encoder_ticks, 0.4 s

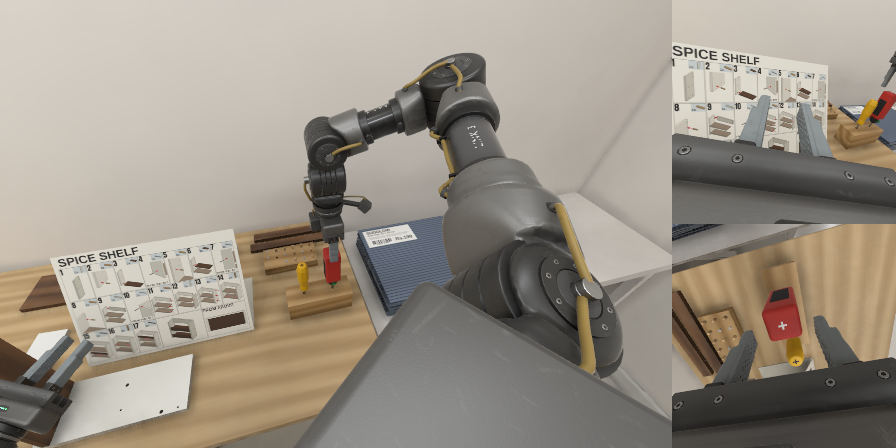R joints 112 59 -128 113 -69 3 86, 441 -434 245, -2 -2 -100, -81 58 0, 66. L joints 70 34 -121 88 41 7 -105, 620 70 263, 51 -86 0, -86 -51 0, 32. Torso joints 931. Base. Head -49 42. Camera 105 -63 773, 48 -57 -67, -76 -65 0
3318,2716,587,3330,1263,2080,3029,66,2844,2438,672,3046,2513,2127,850,32,931,0,0,2048,1485,2525

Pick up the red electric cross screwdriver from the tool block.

3183,2726,639,3281,1312,2017,2990,66,2844,2438,672,3045,2513,2128,851,32,931,0,0,2048,1485,2525
